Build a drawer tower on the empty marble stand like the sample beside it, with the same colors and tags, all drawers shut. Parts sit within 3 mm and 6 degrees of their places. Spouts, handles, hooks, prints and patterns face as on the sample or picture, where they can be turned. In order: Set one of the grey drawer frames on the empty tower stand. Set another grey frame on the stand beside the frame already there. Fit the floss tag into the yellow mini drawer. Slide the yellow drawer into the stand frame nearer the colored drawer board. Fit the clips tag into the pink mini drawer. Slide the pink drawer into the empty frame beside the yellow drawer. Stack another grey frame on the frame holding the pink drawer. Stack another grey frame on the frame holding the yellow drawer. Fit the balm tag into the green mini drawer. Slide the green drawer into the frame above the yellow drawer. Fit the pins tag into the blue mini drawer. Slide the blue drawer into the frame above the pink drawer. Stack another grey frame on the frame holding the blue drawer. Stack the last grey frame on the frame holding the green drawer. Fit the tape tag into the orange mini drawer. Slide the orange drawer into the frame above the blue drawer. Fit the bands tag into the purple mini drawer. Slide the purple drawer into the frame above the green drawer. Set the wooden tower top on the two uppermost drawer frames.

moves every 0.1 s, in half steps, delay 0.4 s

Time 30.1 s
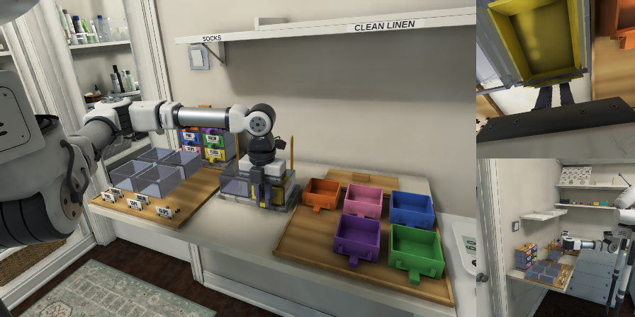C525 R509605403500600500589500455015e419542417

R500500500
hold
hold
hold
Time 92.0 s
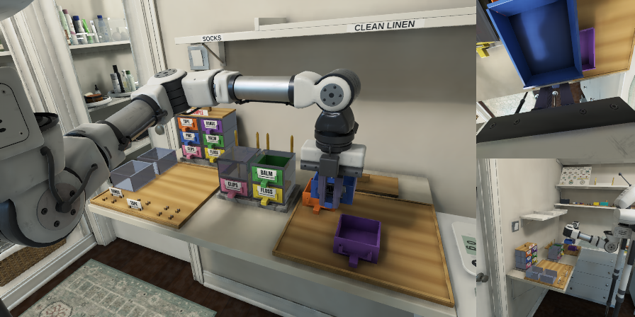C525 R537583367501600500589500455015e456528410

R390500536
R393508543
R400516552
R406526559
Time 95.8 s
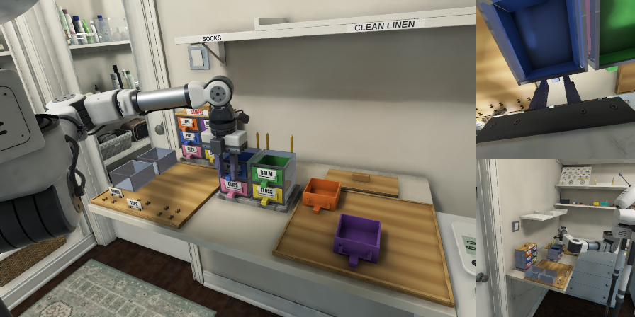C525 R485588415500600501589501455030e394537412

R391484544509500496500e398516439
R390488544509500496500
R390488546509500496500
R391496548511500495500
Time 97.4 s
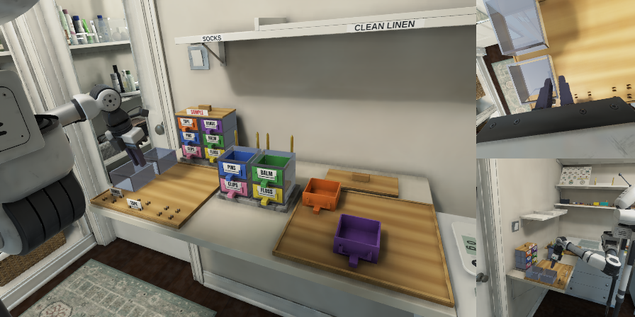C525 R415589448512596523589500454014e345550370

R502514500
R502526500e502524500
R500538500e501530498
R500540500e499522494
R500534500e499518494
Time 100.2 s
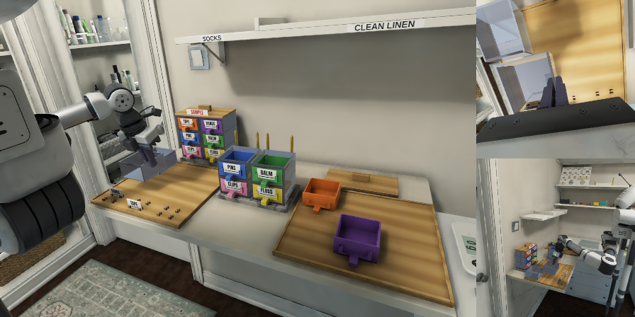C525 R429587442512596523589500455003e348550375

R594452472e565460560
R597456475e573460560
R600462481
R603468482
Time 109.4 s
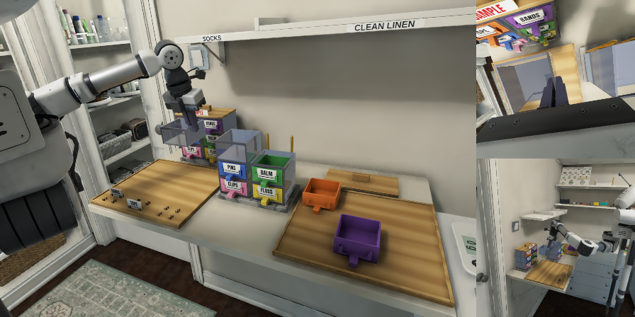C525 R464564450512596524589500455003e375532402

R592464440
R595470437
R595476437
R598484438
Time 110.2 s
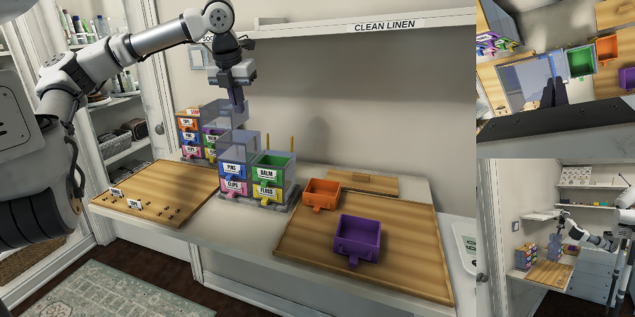C525 R502546422512596524589500455003e409513410

R556550478
R536564495500500500500
R520572505
R507566511
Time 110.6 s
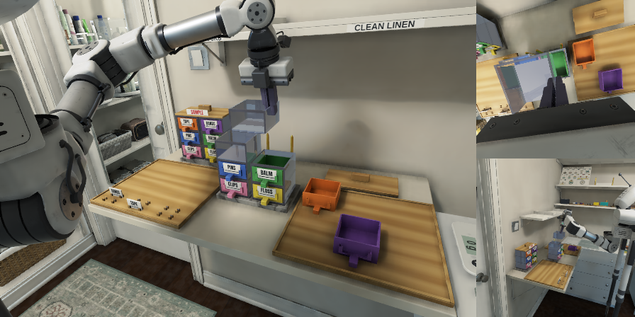C525 R521548411512596524589500455003e428512410

R501550510
R498526507
hold
hold
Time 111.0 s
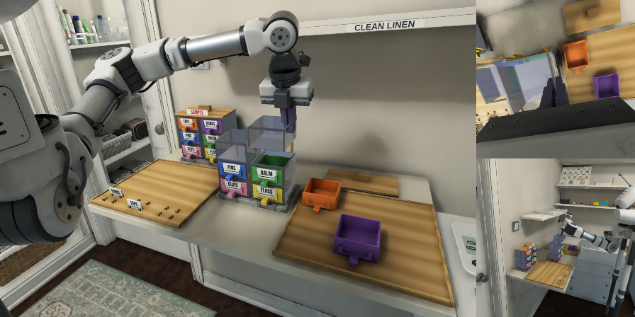C525 R528559410512596524589500455003e432516412

hold
R500508508
R500516515
R499520513
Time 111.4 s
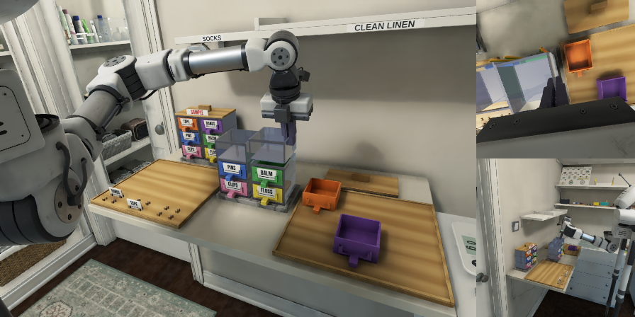C525 R528566412512596523589500455003e431519413

R501516506
R500510502
R500508500500500500511
hold
hold
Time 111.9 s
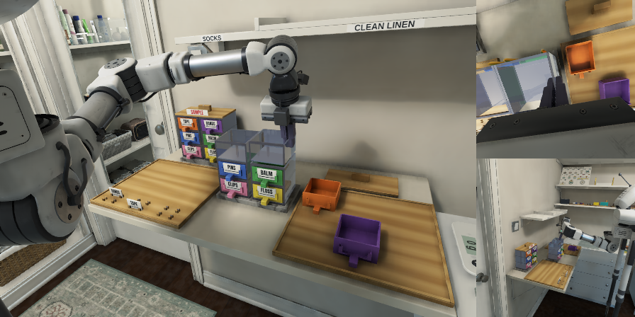C525 R528569414512596523589500455003e431521414

R500502500500500502500
hold
hold
hold
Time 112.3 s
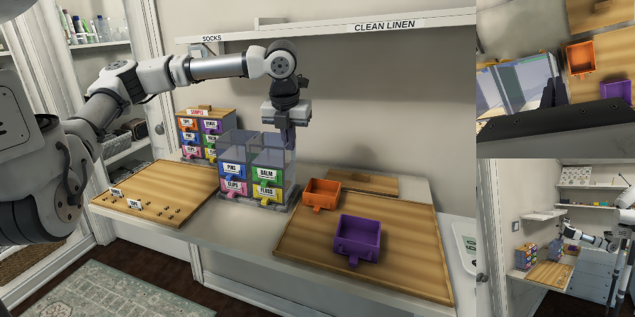C525 R528570414512596524589499455003e431521414

hold
R500482500
R500466500
R494462500
R483472498498500500540
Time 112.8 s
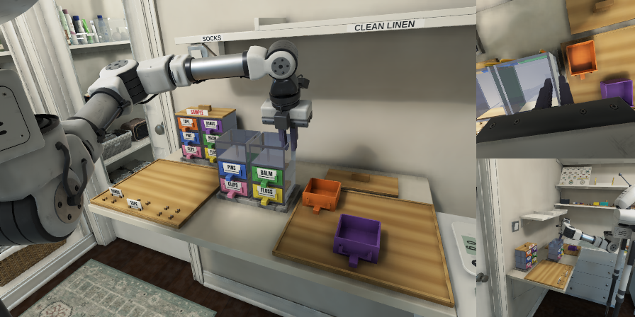C525 R528571414512596524589500455014e431521414

R457478501496500501540
R430482499496500501540
R404484497494500501540
R390486497495500503540
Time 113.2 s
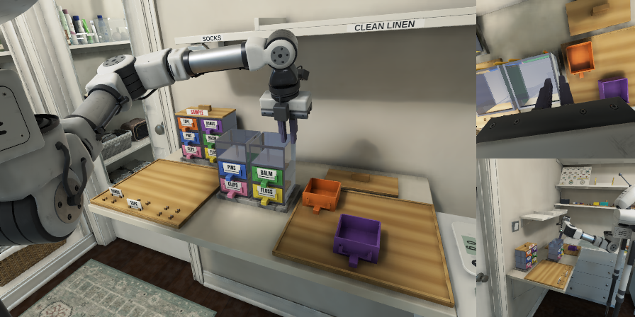C525 R527565414512596524589500455014e431519413

R384492498493500504540
R384500498493500504500
R384512498493500504500
R386522498493500504500
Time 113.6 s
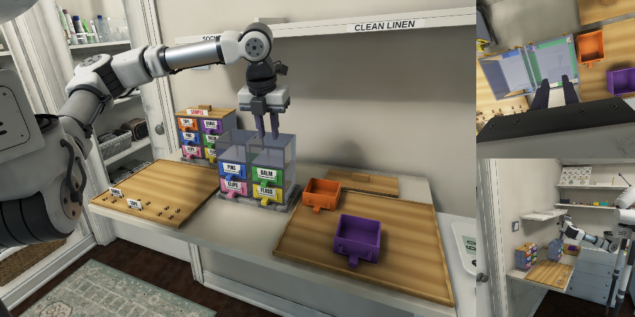C525 R509561414511597520589500455040e413518412

R388536497493500504500
R392548498493500504500
R397558499493500504500
R399560499493500506500e412554454
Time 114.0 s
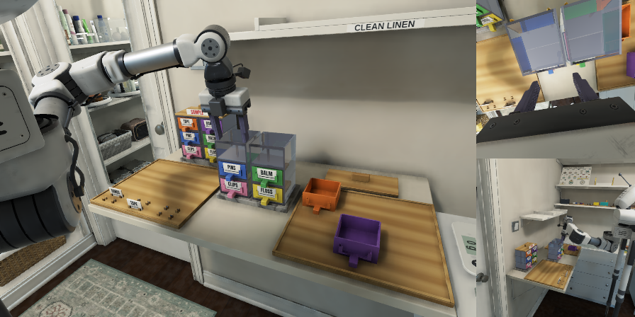C525 R489562413509598517589500455065e396520409

R399558499493500506500
R397554501493500504500
R397554501493500504500
R397554499493500504500
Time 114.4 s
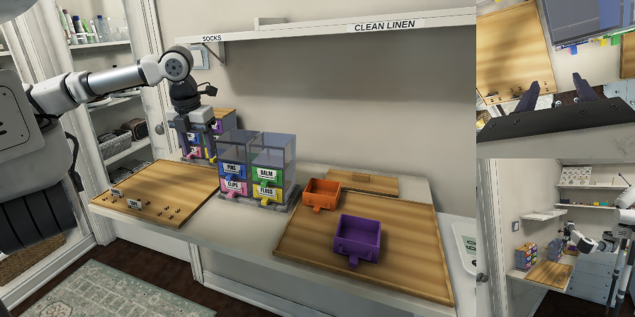C525 R467572413507599512589499455065e376529401

R397554499493498504500
R397554501495500503500
R400554503495500503500
R405550501495500503500
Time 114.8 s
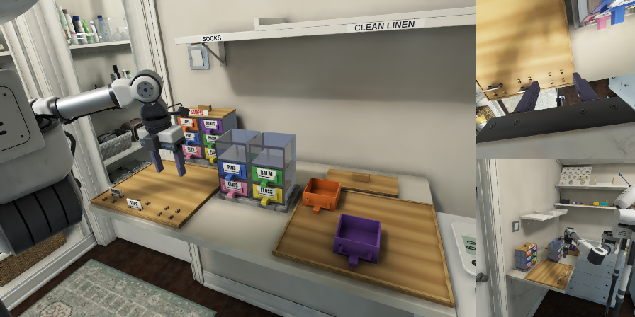C525 R443585414504600507589500455065e355542385

R426540500495500503500
R449528501497500503500
R475514500
R492504500
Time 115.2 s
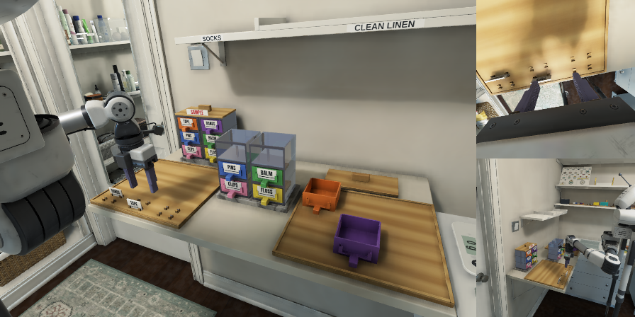C525 R425594414502600503589499455065e346548371

hold
hold
R500512500
R500526500
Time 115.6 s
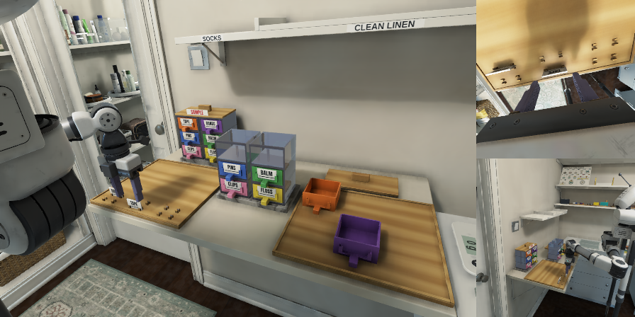C525 R416599414501600501589500455065e341551362

R500530500
R500522500
R500512500
hold
hold
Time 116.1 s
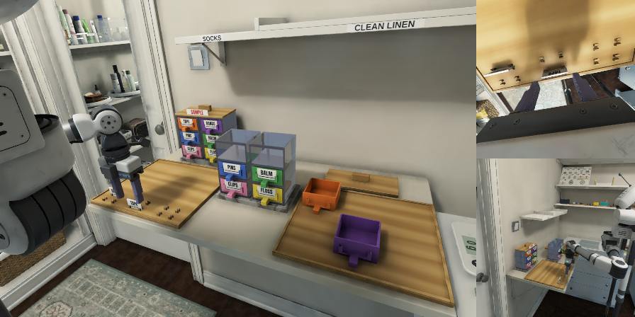C525 R416602414501600501589500455065e341552362

R500500500500500500484
hold
hold
hold
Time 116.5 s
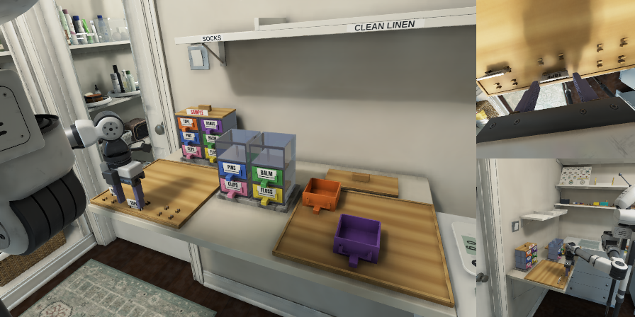C525 R416605414501600501589500455065e341554361

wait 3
R500500500500500500495
hold
hold
R500486500
R504474499
R519466495
R540466488e515486533
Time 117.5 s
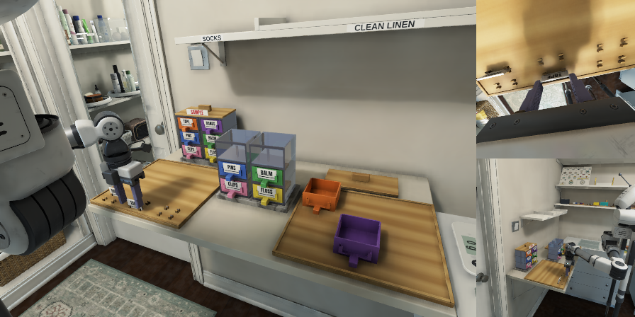C525 R416605414501600501589500455053e341554361

R563458482e526480553
R583452477
R595448474
R598446473
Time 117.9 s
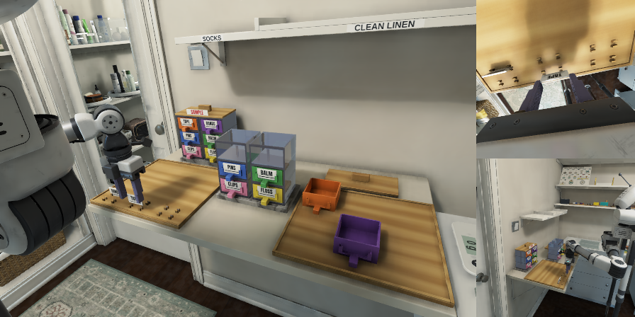C525 R418600413501600501589500455053e341551363

R598446473
R598448473
R598452473
R598452473
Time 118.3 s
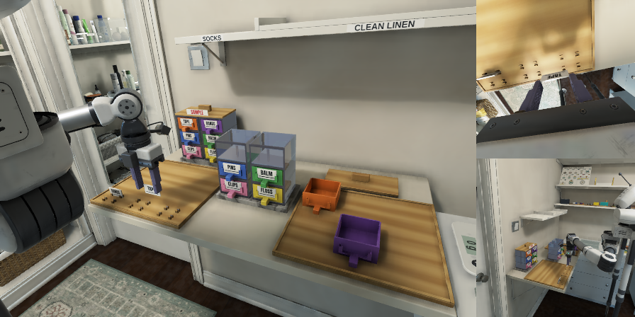C525 R435590408500600501589500455053e348546376

R600452473
R600450471
R597450469
R595448470
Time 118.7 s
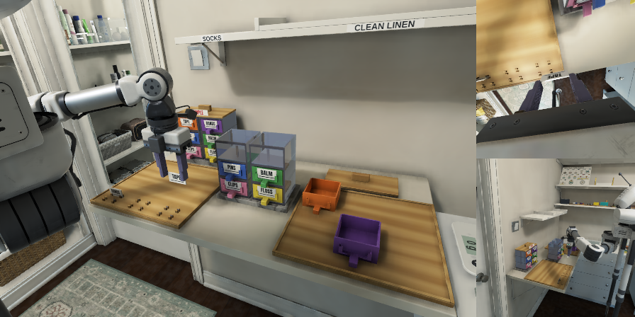C525 R458578402500600501589500455053e368534397

R598454471
R603464474
R608482479
R610500487
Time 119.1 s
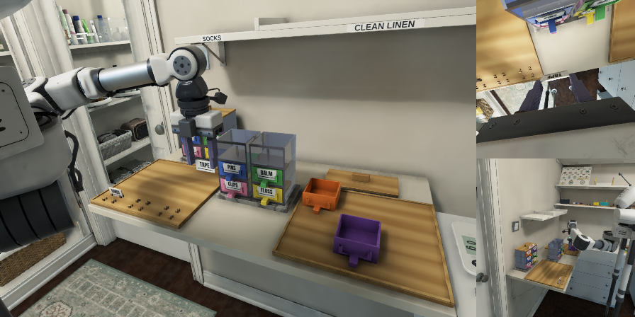C525 R478568396500600501589500455053e388524407

R610518495
R608532502
R603546509
R598558512
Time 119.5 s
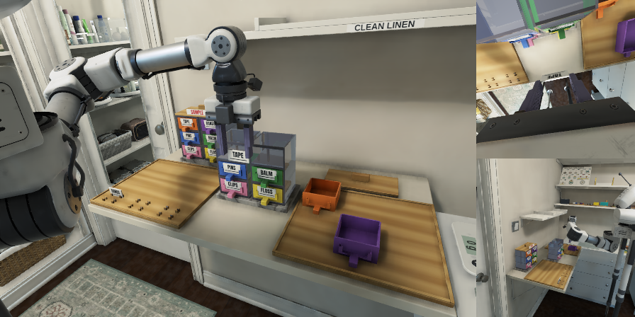C525 R497563391500600501589500455053e406518411

R593566516
R587570519
R582574523
R574572523
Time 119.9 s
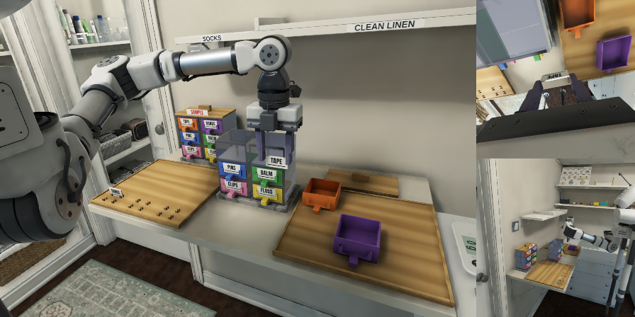C525 R521571392500600500589500455053e432520414

R558558518
R538542513500500500500
R518522508
hold
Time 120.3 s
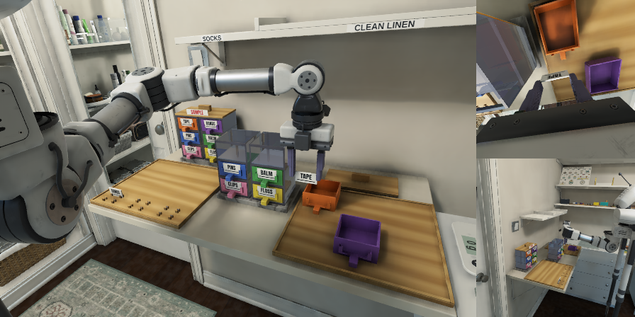C525 R536584395500600500589500455053e445526413

hold
hold
hold
R500516502
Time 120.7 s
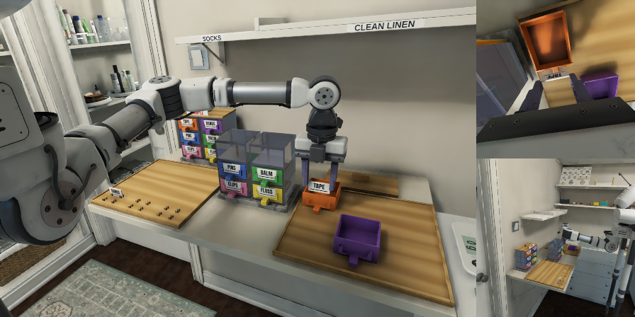C525 R543591397500600500589500455053e453531412

R501530504
R501538504
R500534502
R500530500
R500526500
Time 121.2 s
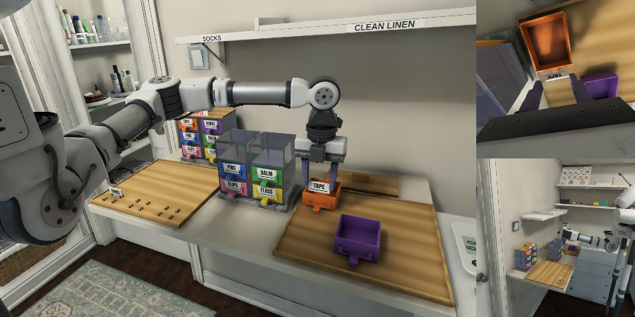C525 R543592397500600500589500455053e453532412

R500518500
R500510500500500500510
R500504500500500500509
hold
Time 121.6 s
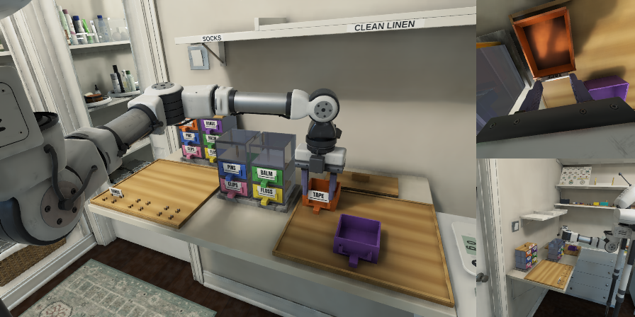C525 R543599397500600500589500455053e453535412

hold
hold
hold
hold
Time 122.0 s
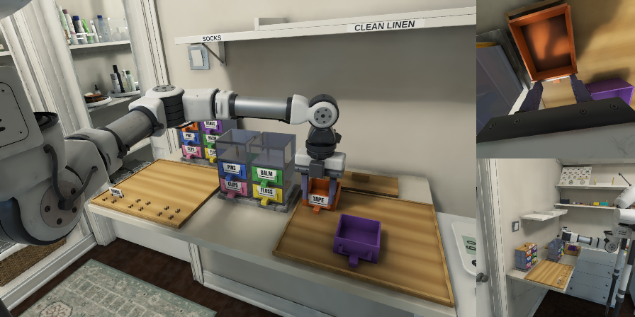C525 R543601397500600500589500455053e453536412

hold
hold
hold
hold
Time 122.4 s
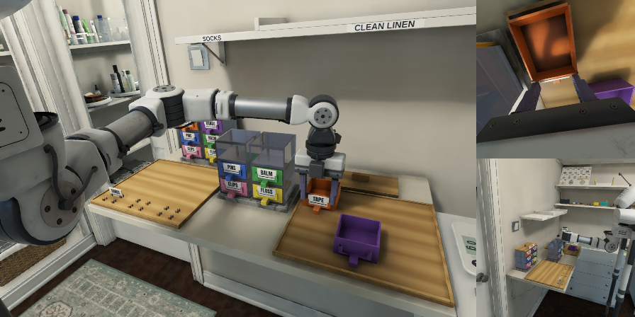C525 R543601397500600500589500455062e453537412

R496500491
R492504484500500500466
R493520487
R498534499
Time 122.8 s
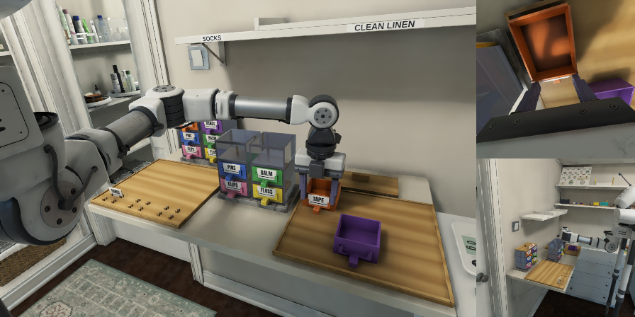C525 R543601397500600500589500455062e453537412

R501538504
R502530501
R500516500
hold
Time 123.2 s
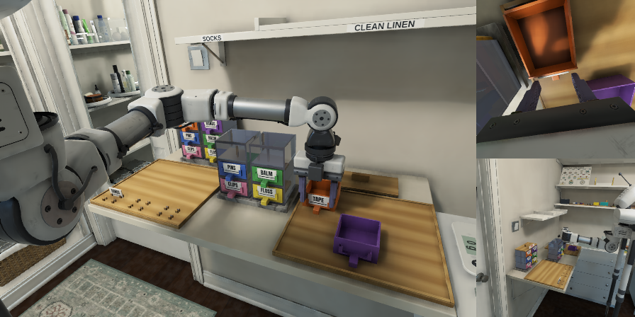C525 R542603395500600500589500455054e453537412

R500500500
R500500500500500500472
hold
hold
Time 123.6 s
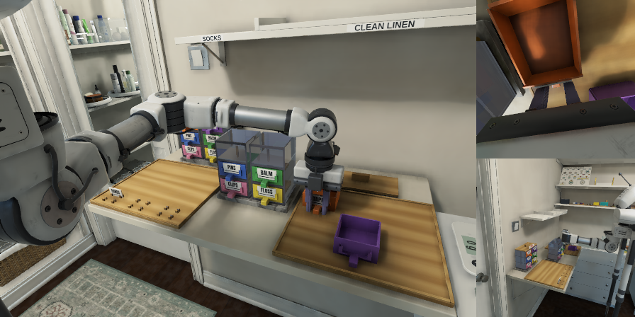C525 R542609396500600500589500455028e453540413

hold
hold
hold
hold
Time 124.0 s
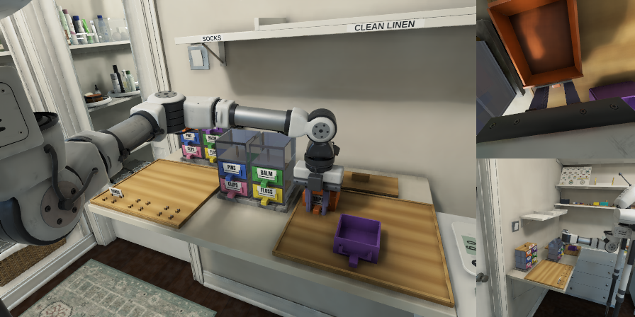C525 R542609396500600500589500455028e453540413

hold
R501488498
R500474492
R496458476
R491450457
R484438438
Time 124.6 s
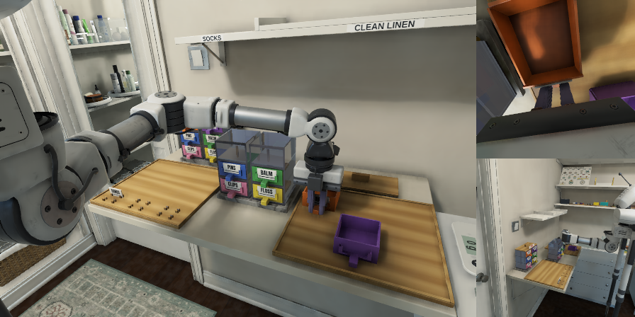C525 R542609396500600500589500455015e453540413

R477432427
R465430426
R453434429
R440444441
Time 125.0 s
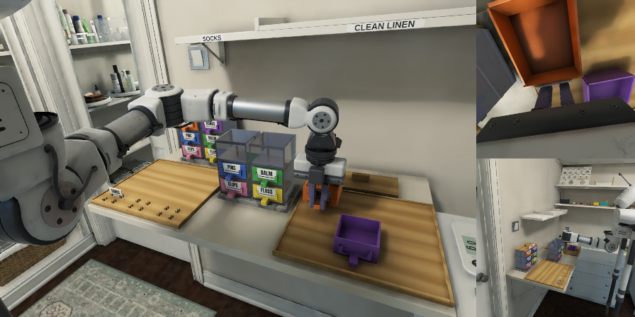C525 R541600390500600500589500455015e453536412

R428454450
R413464466
R401470482
R394480498
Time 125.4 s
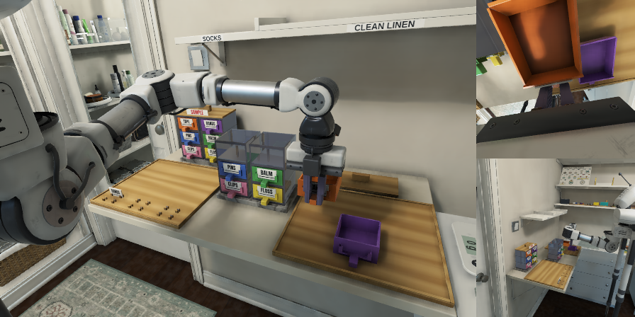C525 R533587375501600500589500455015e450528412

R392486513
R396492528
R399494542
R405494555
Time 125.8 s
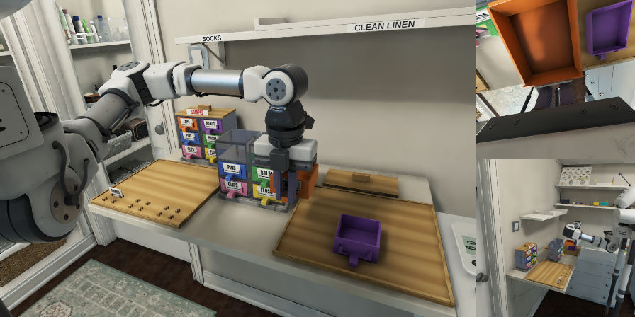C525 R512579369501600500589500455015e433522414

R411494564
R418496568
R426498566
R441498552
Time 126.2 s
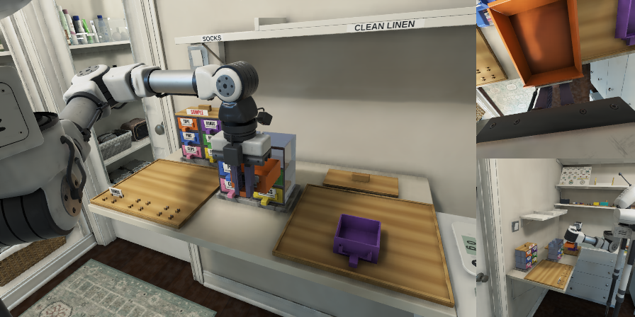C525 R494578375500600500589500455015e415523414

R459498535
R480500518
hold
hold
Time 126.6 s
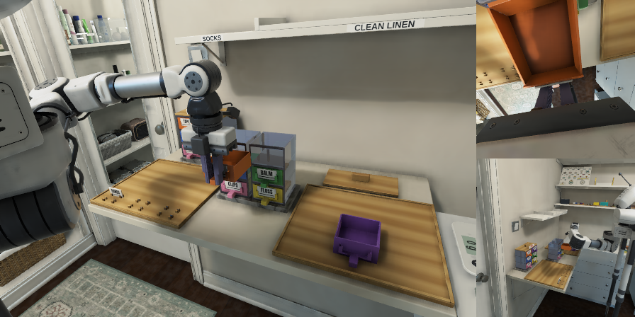C525 R478577389500600500589500455015e392528409

hold
R507498511502500500500
R512498522
R516500531
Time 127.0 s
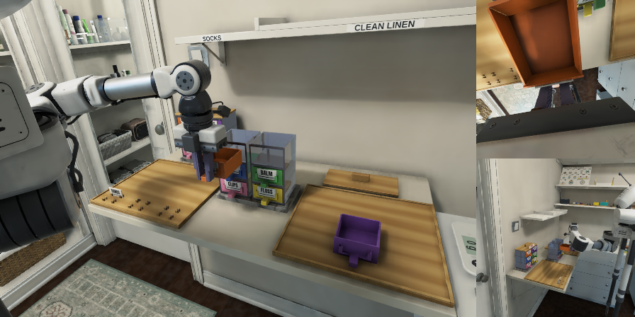C525 R474577392500600500589500455015e385529407

R520500536
R525500551
R533500566
R536502569
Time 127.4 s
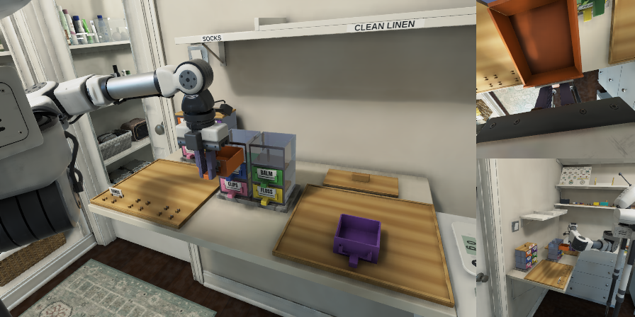C525 R476577395500600501589500455015e386529407

R533502564
R525502549
R517502535
R510500522
